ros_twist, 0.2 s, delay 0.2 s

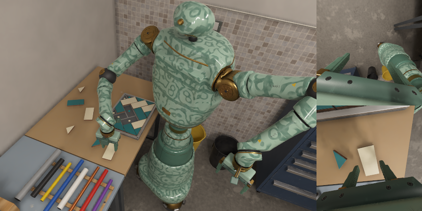R 439 -105 846, 0 0 -100, -54 84 1, 59. L 212 441 997, 0 0 -100, -1 -100 0, 110. Base. Camera 771 495 1808, -54 -48 -69, -72 69 8

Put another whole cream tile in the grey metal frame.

right_twist: {linear: {x: 0.002, y: 0.000, z: -0.054}, angular: {x: 0.00, y: 0.00, z: 0.00}}
right_gripper: {position: 0.059}
left_twist: {linear: {x: 0.000, y: 0.000, z: 0.000}, angular: {x: 0.00, y: 0.00, z: 0.00}}
left_gripper: {position: 0.110}
cmd_vel: {linear: {x: 0.000, y: 0.000}, angular: {z: 0.00}}
